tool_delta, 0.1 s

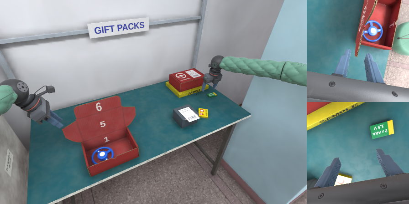R 388 666 1026, -5 99 14, 95 1 31, 76. L -402 536 547, 39 90 18, 46 -2 -89, 30. Base. Camera 773, 0 61 79, 100 -1 0

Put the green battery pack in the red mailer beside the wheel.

R522552517500503497500 L500500500
